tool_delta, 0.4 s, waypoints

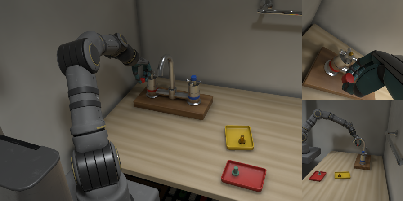R -84 620 1119, 1 100 1, 73 -1 68, 14, tips 11 25 104, 19 53 106, 3 50 105. Base. Camera 763, -4 54 84, 100 8 0

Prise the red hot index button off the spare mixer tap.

R478442583501499500487t504514496i498489496m500497499 B500500500
